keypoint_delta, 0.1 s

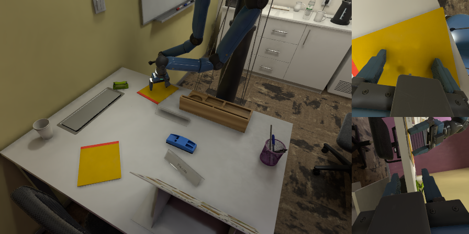R -94 827 1375, -6 0 -100, 0 -100 0, 45. L -85 807 1147, -13 94 31, 92 0 38, 94. Base. Camera 1144, 2 68 73, 100 -3 0

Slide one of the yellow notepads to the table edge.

R499500500501501499500501499 L496508513536501473511501539 B500500500
